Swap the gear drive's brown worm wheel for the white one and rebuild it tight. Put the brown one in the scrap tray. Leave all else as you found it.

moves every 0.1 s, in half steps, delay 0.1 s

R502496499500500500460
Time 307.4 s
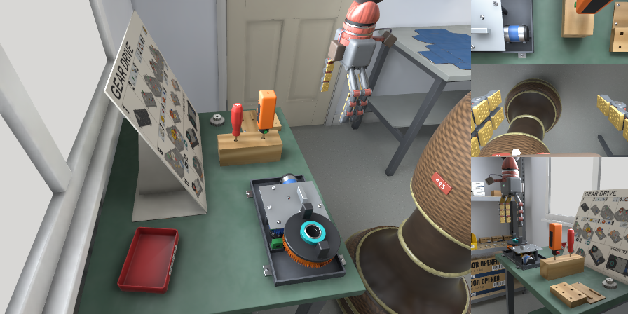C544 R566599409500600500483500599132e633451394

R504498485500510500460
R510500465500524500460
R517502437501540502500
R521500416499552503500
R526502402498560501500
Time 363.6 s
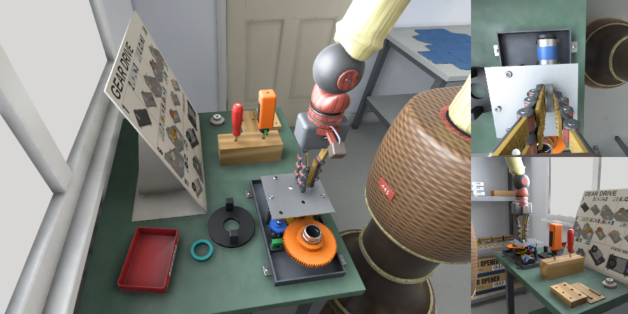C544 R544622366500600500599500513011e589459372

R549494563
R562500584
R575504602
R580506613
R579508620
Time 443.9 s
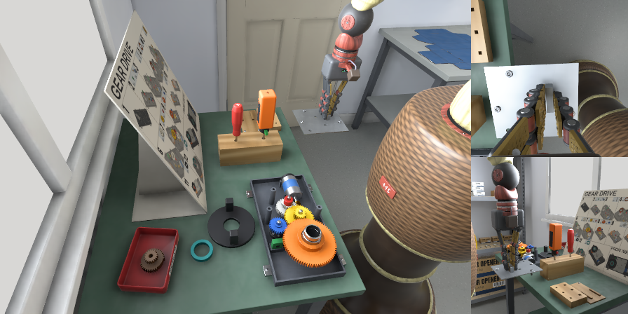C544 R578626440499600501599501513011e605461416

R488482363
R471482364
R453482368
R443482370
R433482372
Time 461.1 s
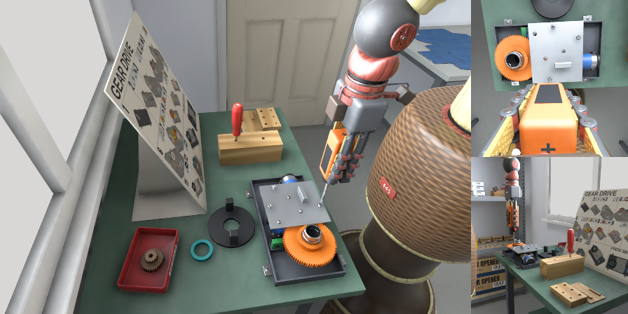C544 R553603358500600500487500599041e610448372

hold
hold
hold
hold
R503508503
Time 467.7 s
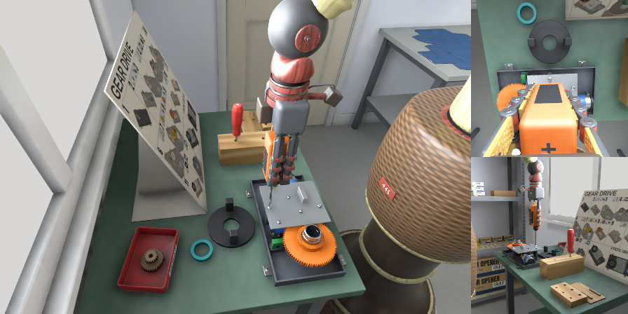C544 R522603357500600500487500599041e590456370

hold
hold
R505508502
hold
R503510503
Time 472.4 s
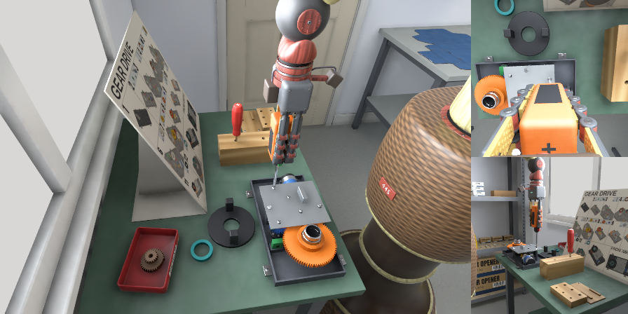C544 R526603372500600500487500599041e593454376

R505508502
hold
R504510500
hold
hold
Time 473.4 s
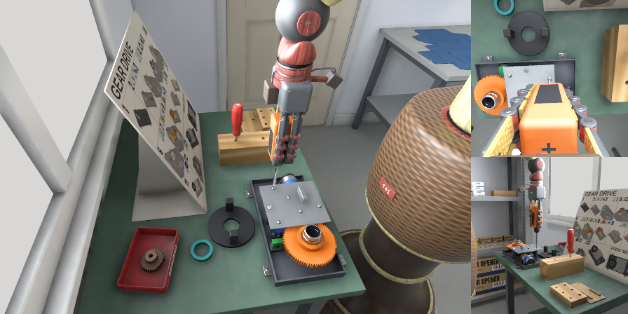C544 R526603372500600500487500599041e593454376

hold
hold
hold
hold
R505508502500502500500
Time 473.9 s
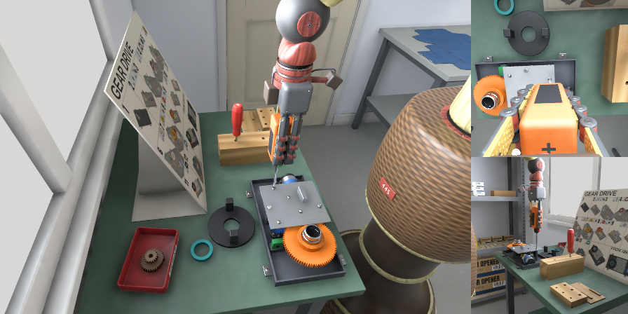C544 R526604372500600500486500599041e593454376

hold
hold
R504510500
hold
hold
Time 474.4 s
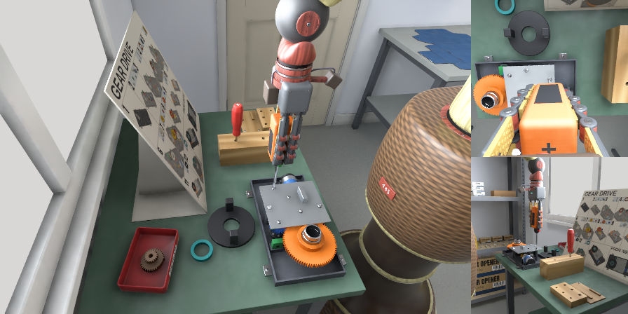C544 R526604372500600500486500599041e593455377

hold
hold
R505508502
hold
hold
hold
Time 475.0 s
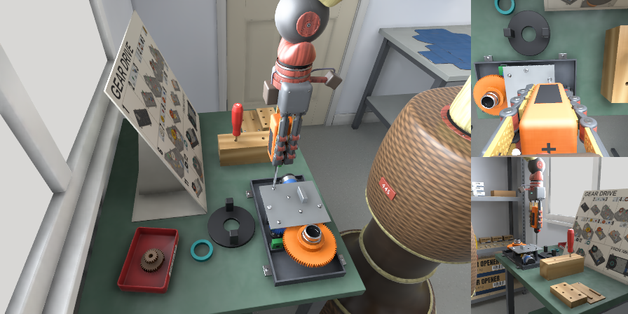C544 R526604372500600500486500599041e593455376

R505484502
R504462505
R503448512
R503436525
R503450549
R499488571
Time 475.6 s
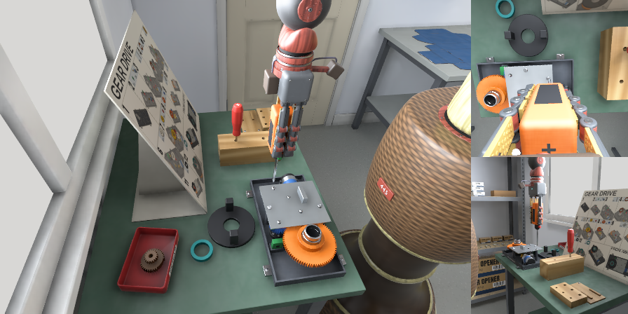C544 R526597374500600500487500599041e598451378

R491502590
R489502606
R495500614
R500500615
R500500610
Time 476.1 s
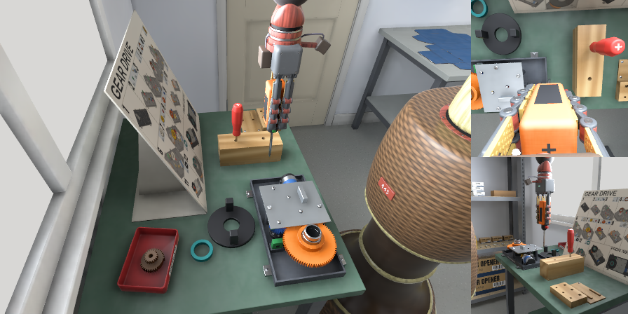C544 R525597397501600499487501599041e597452387

R498502602
R499508580
R499510555
R502506528
hold
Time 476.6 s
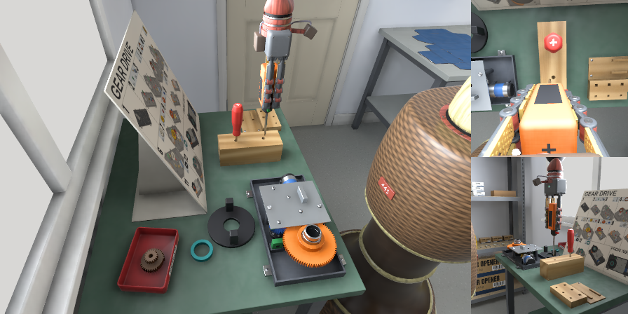C544 R525599420501600499487501599041e593455397

hold
hold
hold
hold
R501496497
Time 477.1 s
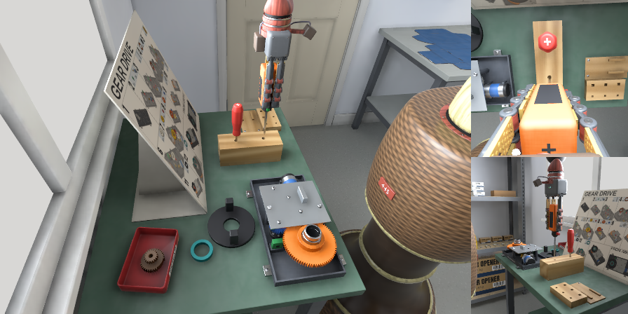C544 R525600421500600500487500599041e593455397

hold
R503494497
hold
hold
hold
R502500499
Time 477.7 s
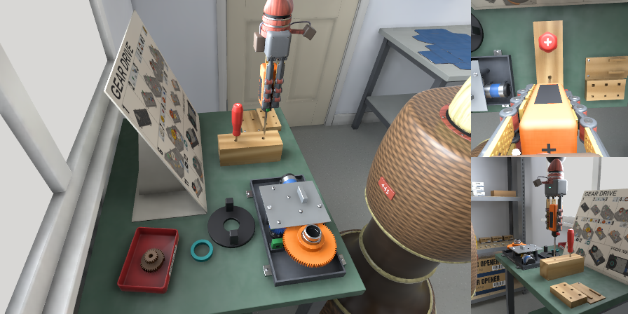C544 R525600421500600500487500599041e593455397

R501504497
R501512497
R502516499
R504518498
R502514499
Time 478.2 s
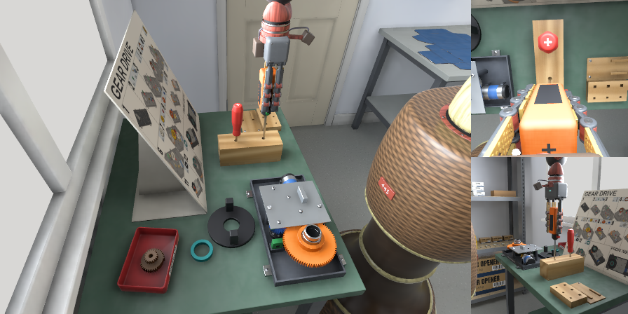C544 R524603421500600500487500599041e591457398

hold
R504498498
hold
hold
R502512499
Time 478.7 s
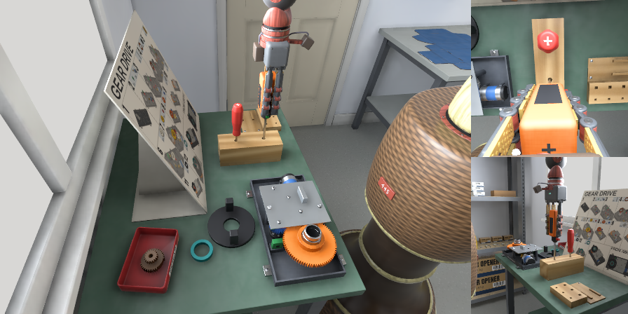C544 R525605421500600500487500599041e590458398

R502532499
R502548499
R502548499
R501540497
R504532498501500502513
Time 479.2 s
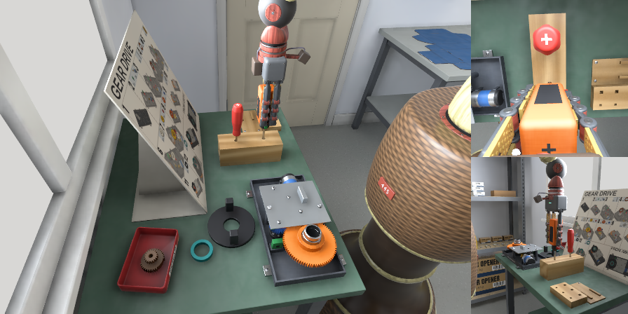C544 R524616421501600500487500599041e584463400

hold
hold
hold
hold
hold
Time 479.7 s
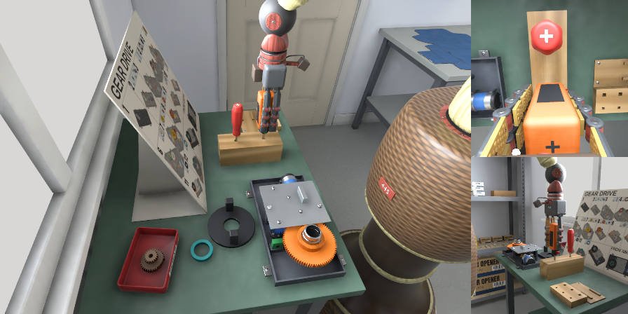C544 R524619421500600500487500599055e582465401

hold
R502472499
R501444497
R501414497
R504402498
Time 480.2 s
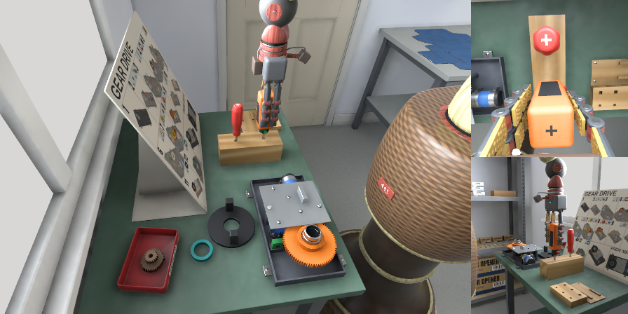C544 R524612421500600500487500599054e585462400

R502398499
R499406498499500498540
R493426494499500498540
R486448489500500500540
R472472473500500500540
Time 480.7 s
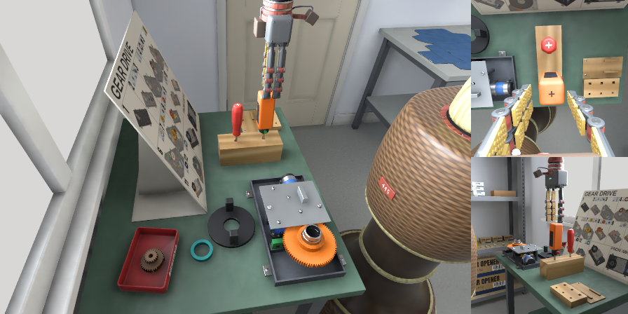C544 R524590421500600500487500599054e597452395

R460486457500500500540
R454498438499502498540
R454506424500502500540
R462522416500500500540
R468536416498500501540
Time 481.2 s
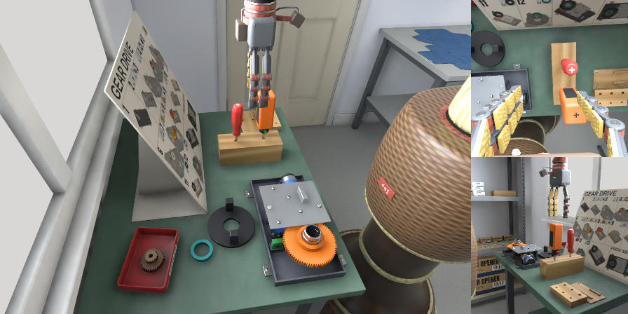C544 R512589407500600501488499599089e592453391

R472550416498500501533
R475558417
R480566417
R483572420
R485576423
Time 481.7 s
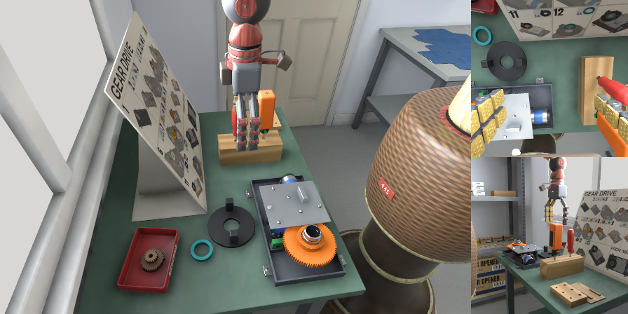C544 R505604385501600501488499599126e581460383

R487576424
R487576424499502503500
R489576424
R490572425
R491566432
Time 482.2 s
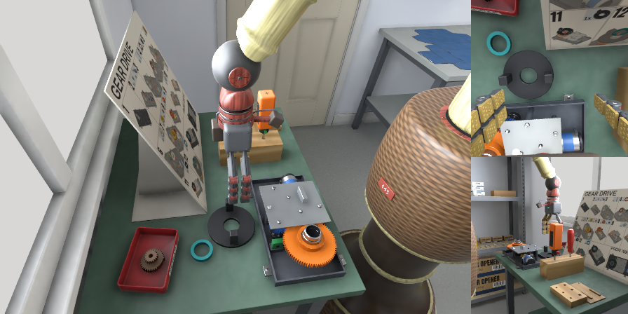C544 R501624365501600501489499599126e568473373

R493552446
R499538463
R501518482
hold
hold
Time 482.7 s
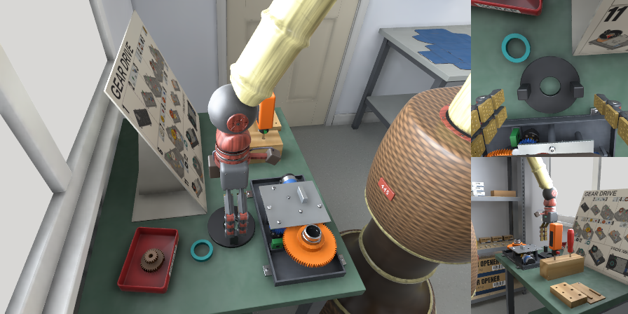C544 R499635354500600501489499599126e562482365

hold
hold
hold
R502498504
hold
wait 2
